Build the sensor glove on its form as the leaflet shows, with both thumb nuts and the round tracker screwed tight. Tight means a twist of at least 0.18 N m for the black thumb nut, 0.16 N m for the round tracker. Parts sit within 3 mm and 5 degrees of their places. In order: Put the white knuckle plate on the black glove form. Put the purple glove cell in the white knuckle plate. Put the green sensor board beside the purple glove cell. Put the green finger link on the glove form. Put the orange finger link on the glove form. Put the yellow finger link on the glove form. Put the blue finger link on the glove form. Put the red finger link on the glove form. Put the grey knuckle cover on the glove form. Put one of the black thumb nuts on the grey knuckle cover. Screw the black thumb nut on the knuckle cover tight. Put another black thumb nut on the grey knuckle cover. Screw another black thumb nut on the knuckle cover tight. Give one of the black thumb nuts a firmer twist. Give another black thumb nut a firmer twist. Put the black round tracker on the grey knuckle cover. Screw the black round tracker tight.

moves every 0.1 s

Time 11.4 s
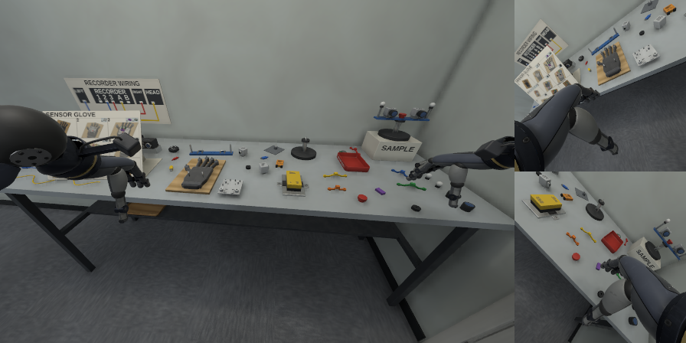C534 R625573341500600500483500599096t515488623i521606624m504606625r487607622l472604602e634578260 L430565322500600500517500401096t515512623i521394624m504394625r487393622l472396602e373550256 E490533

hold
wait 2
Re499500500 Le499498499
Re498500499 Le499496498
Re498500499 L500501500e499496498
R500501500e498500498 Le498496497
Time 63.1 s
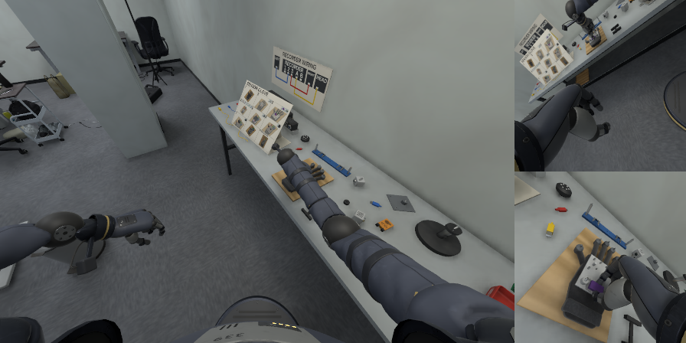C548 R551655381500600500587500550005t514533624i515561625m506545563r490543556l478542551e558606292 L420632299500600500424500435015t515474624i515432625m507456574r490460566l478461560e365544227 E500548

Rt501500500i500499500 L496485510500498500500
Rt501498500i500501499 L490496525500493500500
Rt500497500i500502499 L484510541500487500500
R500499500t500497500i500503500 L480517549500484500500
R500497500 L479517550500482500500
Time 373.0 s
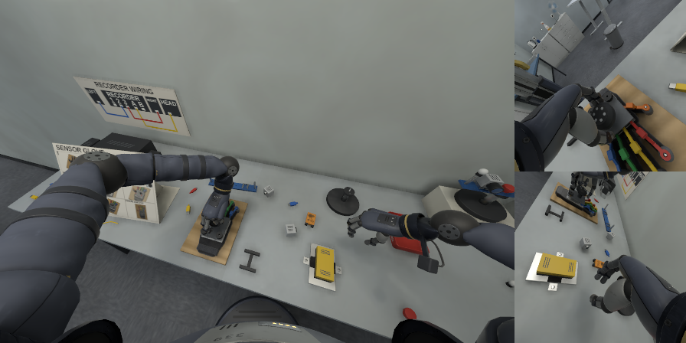C548 R585632300500600500423500564030t515524625i524570625m507570625r490540566l479539560e642545228 L463646322500600500537500593062t516492624i524415626m506415626r490458560l478460555e418565308 E500548

L499499500501450500500t499500500l500500502
L499500500500449500500r500501505l500500502e470504484
L499500500500449499500r500500502
L500500500500449499500r500500502
L500500499500449499500l500500502e463501474
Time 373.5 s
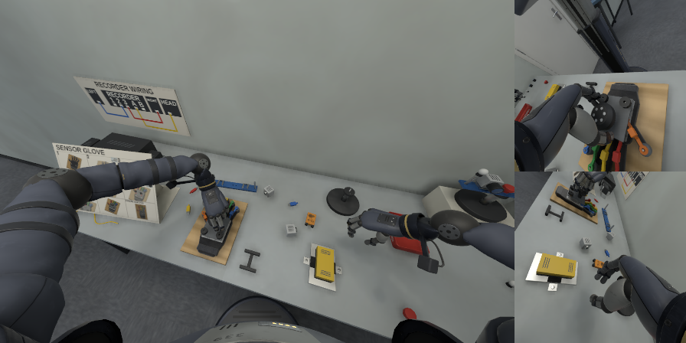C548 R585632300500600500423501564030t515524625i524570625m507570625r490540566l479539560e642546228 L463646322499600500444500583062t515492624i524415626m506414626r490459566l478460558e401568298 E500548

L499499499500450499500
L499499500501450500500l501501502
L500500500501449500500e468491471
L500500499501451499500
L500499499501459499500e481487481
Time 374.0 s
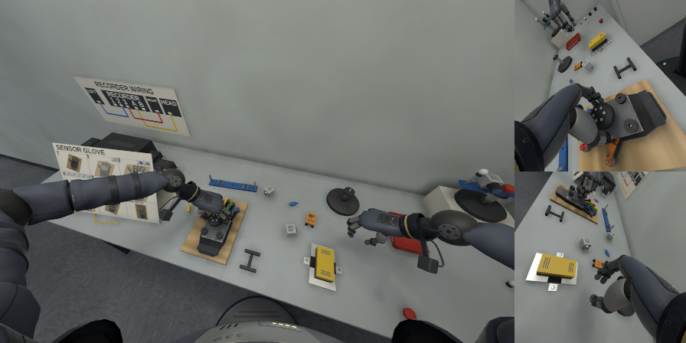C548 R585632300500600500423501564030t515524625i524570625m507570625r490540566l479539560e642546228 L463646322499600500400499503062t515492624i524415626m506414626r490460566l479461560e384565283 E500548

L500499499501467499500
L501500500500471499500
L501500499500472499500e493500490
L501499499500473500500e492514484
L500500499500472500500e493525480
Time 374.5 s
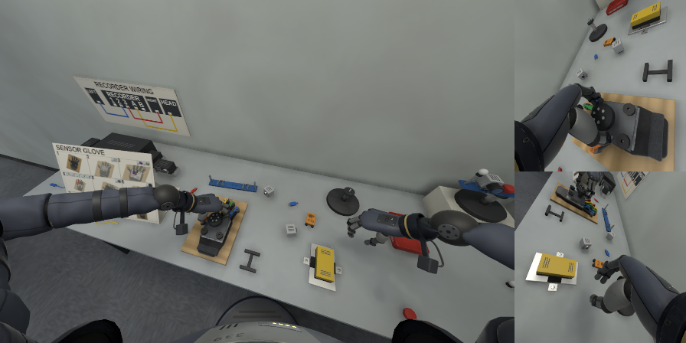C548 R585632300500600500423501564030t515524625i524570625m507570625r490540566l479539560e642546228 L463646322500600499413499450062t515492624i524415626m506414626r490460566l479461560e379564276 E500548

L500500500500471500500e495530479
L500500500500467500500e500536478
L500500500501461501500
L500500501501456501500
L500500502501452500500
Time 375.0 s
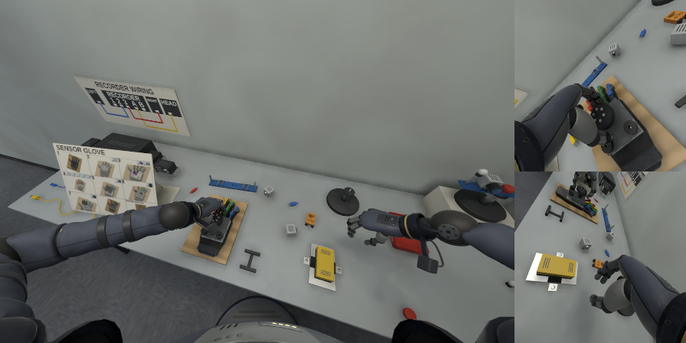C548 R585632301500600500423501564030t515524625i524570625m507570625r490540566l479539560e642546229 L463646322500600499468499405062t515492624i524415626m506414626r490460566l479461560e380582268 E500548

L500500501500450500500
L501500500500449501500e535537515
L501500499500459501500
L501500500500479501500
hold
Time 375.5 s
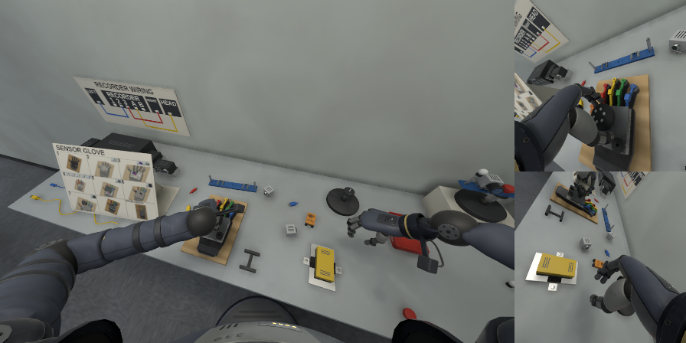C548 R585632300500600500423501564030t515524625i524570625m507570625r490540566l479539560e642546228 L463646322501600500534500406062t515492624i524415626m506414626r490460566l479461560e394598272 E500548

hold
hold
hold
Lt500497500i500503500m500503500
Lt500495500i500505500m500505500
Lm500505500
